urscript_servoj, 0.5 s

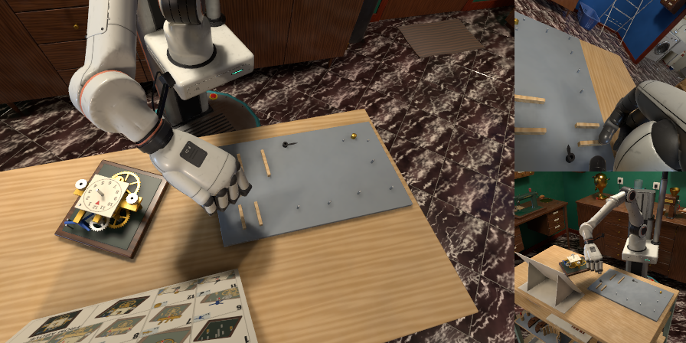R joints 35 20 98 30 66 -113, 616 -202 90, 6 4 -100, 82 57 7, 8, tips 24 46 155, 25 88 156, 9 62 105, -14 57 94, -31 55 85. Torso joints 391. Base. Camera 870 -300 661, -38 30 -87, 55 83 5
servoj([0.6039, 0.3497, 1.7120, 0.5255, 1.1451, -1.9756])
rq_move(240)
set_thumb([0.024, 0.046, 0.155])
set_index([0.025, 0.088, 0.156])
set_middle([0.009, 0.062, 0.105])
set_ring([-0.014, 0.057, 0.094])
set_little([-0.031, 0.055, 0.085])
set_torso([0.391])
set_base([0.000, 0.000, 0.0000])

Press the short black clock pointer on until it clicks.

servoj([0.5789, 0.3800, 1.7573, 0.6076, 1.0577, -2.0031])
rq_move(241)
set_index([0.025, 0.087, 0.157])
set_middle([0.009, 0.062, 0.106])
set_ring([-0.014, 0.056, 0.094])
set_little([-0.030, 0.055, 0.085])
